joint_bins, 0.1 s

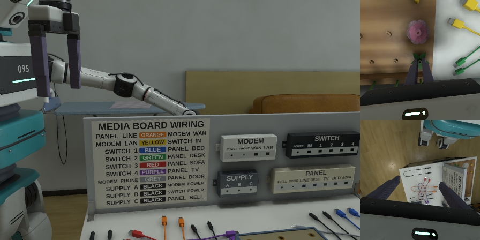R joints 141 38 -103 108 -47 97 -113, 342 -149 453, 0 0 -100, 0 100 0, 128. L joints 78 28 -105 41 107 -63 -57, 617 291 33, 6 -14 -99, 92 39 0, 13. Torso joints 400. Base. Camera 692 -777 538, -12 97 -23, 99 13 2

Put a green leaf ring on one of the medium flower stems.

128 128 128 128 128 128 128 255 133 131 129 135 126 125 132 26 128 128 128 128
